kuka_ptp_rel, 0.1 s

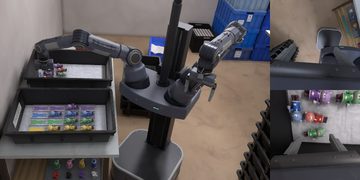R joints 32 54 -63 66 45 64 50, 308 -687 67, -1 0 -100, -69 72 1, 81. L joints -17 -13 -11 103 -22 91 6, 301 300 375, 0 0 -100, 0 -100 0, 110. Torso joints 518. Base. Camera 1458 532 1184, -73 -35 -59, -50 86 9

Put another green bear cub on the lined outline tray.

R: PTP_REL {A1 0.63, A2 0.99, A3 0.74, A4 -0.02, A5 0.54, A6 -1.04, A7 -0.23}
